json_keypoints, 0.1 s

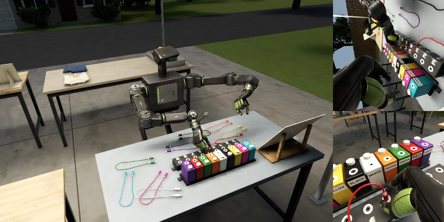R 595 59 68, 45 46 -76, 71 -71 -1, 9, tips 16 30 124, 15 65 125, 7 43 67, -10 41 60, -22 40 54. L 568 317 234, 70 -14 -70, 20 98 0, 13, tips 15 -27 124, 15 -66 125, 6 -44 74, -10 -40 66, -21 -39 60. Base. Camera 1495 -567 935, -81 32 -49, 39 92 -4
{"right": {"points": [540.3, 3.2, 159.3, 584.3, 69.2, 68.1, 604.8, 48.8, 67.8], "thumb": [16.2, 29.8, 123.9], "index": [15.5, 64.8, 125.0], "middle": [6.7, 42.7, 67.2], "ring": [-9.7, 40.8, 59.7], "little": [-21.9, 39.8, 54.0]}, "left": {"points": [483.7, 334.8, 318.0, 571.2, 333.5, 234.2, 564.6, 301.4, 234.3], "thumb": [15.2, -27.3, 124.0], "index": [14.9, -66.4, 125.3], "middle": [6.2, -43.6, 74.3], "ring": [-10.0, -40.3, 65.8], "little": [-21.1, -39.3, 59.6]}, "base": [0.0, 0.0, 0.000]}

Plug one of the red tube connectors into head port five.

{"right": {"points": [540.8, 3.2, 159.3, 585.9, 68.2, 68.1, 604.3, 49.9, 67.9], "thumb": [15.2, 33.8, 123.9], "index": [15.5, 61.9, 125.0], "middle": [5.7, 43.7, 74.2], "ring": [-9.7, 39.8, 65.7], "little": [-20.9, 38.8, 60.0]}, "left": {"points": [484.1, 334.8, 317.7, 571.5, 333.6, 233.9, 564.9, 301.4, 233.9], "thumb": [15.3, -27.6, 124.1], "index": [15.6, -65.9, 125.3], "middle": [6.1, -43.8, 74.1], "ring": [-10.1, -39.9, 65.0], "little": [-20.8, -39.3, 59.7]}, "base": [0.0, -0.2, 0.000]}
